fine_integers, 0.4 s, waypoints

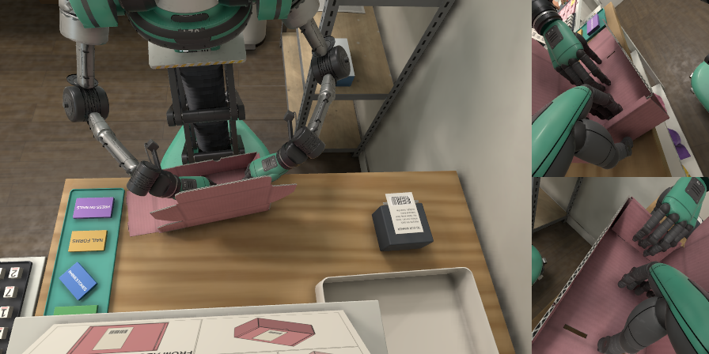R 441 -36 797, 1 1 -100, -6 100 1, 81, tips 16 0 125, 21 93 126, 4 99 125, -13 96 122, -27 95 107. L 415 142 814, 0 0 -100, -8 100 0, 24, tips 16 -32 122, 21 -71 125, 4 -71 125, -12 -93 122, -27 -80 109. Base. Camera 818 49 1696, -42 11 -90, 15 99 5
44069,-3553,79676,-989,31324,144,8052,1562,44,12481,2065,9262,12630,355,9929,12509,-1260,9635,12173,-2710,9463,10709,41505,14244,81421,-1220,31362,8,2424,1574,-3168,12232,2112,-7073,12499,445,-7111,12505,-1225,-9338,12177,-2728,-8031,10906,0,0,0

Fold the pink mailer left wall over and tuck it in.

43964,-3802,78552,-933,31439,5,6552,1550,311,12558,2059,9261,12532,361,9602,12569,-1250,9610,12192,-2733,9646,10612,41663,14265,81850,-1215,31379,7,515,1574,-3954,12101,2113,-6410,12391,444,-6606,12377,-1224,-9108,12177,-2728,-7931,10906,1,13,3
